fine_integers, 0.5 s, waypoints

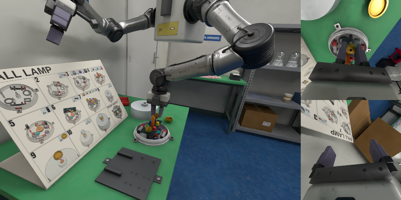R 661 185 403, 35 55 -76, -24 83 50, 94. L 303 285 84, 0 0 -100, -64 77 0, 25. Base. Camera 655 778 380, -49 -79 -36, -86 51 7
66148,18515,40265,-1851,26095,7799,9400,30323,28495,8370,-10647,29535,-21,2463,0,0,0

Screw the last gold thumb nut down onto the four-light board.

66139,18528,40256,-1852,26095,7800,9400,30307,28489,7770,-10630,29534,-44,2137,-4,-10,-1
